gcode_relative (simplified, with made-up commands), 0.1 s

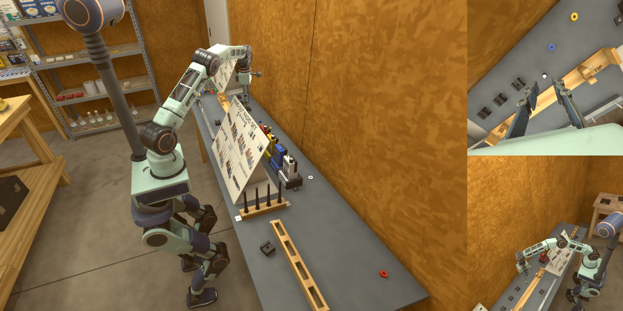R 531 418 963, 0 0 -100, -44 -90 0, 36. Base. Camera 111 -832 1590, 19 77 -61, 95 -30 -9

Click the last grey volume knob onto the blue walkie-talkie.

G91 G1 X0.0 Y0.1 Z-8.0 A0.0 B0.0 C1.5 S35.5
